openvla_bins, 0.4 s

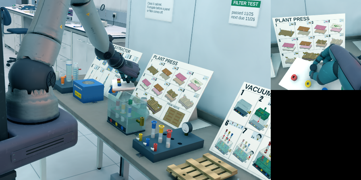R -29 -50 1382, -11 57 81, 99 -4 16, 8, tips 15 29 124, 16 60 125, 7 45 63, -10 43 56, -22 42 51. Base. Camera 1340, 7 -95 -29

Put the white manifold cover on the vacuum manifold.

138 136 105 132 74 109 0 128 128 128 128 128 128 128 128 128 128 128 128 128 128 128 128 128 128
